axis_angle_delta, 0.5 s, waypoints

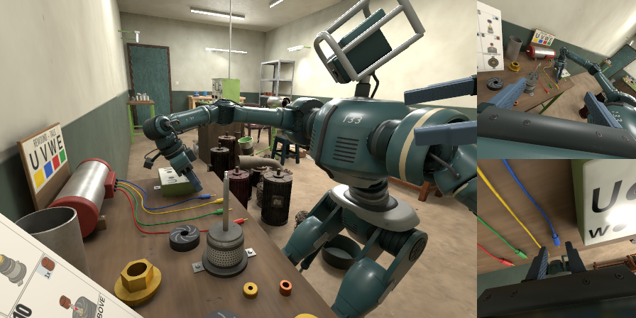R 487 -154 53, -49 4 -87, -8 -100 0, 34. L 291 304 322, 55 -79 -27, -72 -62 33, 110. Base. Camera 630 485 348, -38 -87 -31, -92 39 3

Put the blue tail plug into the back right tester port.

right position: -1.2 0.1 -2.4; rotation: 0.05 1.00 0.01 0.6
left position: 0.0 0.0 0.0
